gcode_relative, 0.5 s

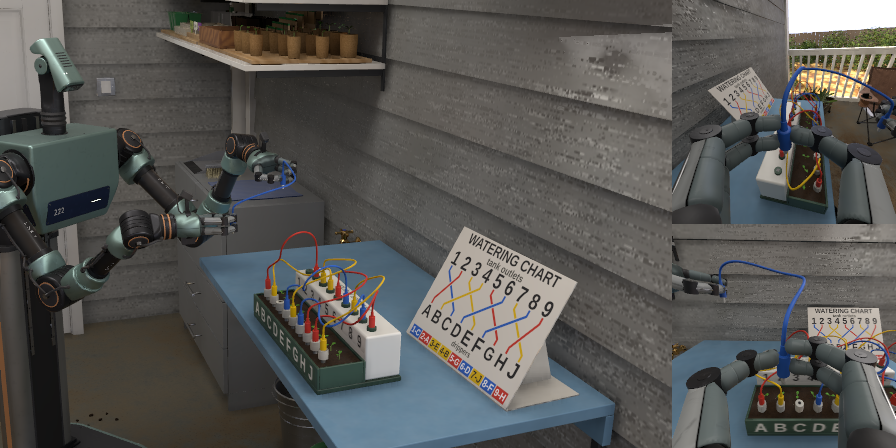R 673 -40 290, 64 76 1, 76 -64 7, 6, tips 0 -13 129, 12 9 130, -12 11 130. L 681 168 351, 88 -44 -19, -47 -88 -10, 6, tips 0 13 129, 12 -9 130, -12 -10 130. Base. Camera 1760 -1602 842, -45 85 -28, 88 47 2

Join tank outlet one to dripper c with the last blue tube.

T1 G91 G1 X15.6 Y-3.8 Z-45.5 A0.0 B0.0 C0.0 S0.0
T2 G91 G1 X22.0 Y-1.1 Z-35.5 A0.1 B-0.1 C0.0 S0.0
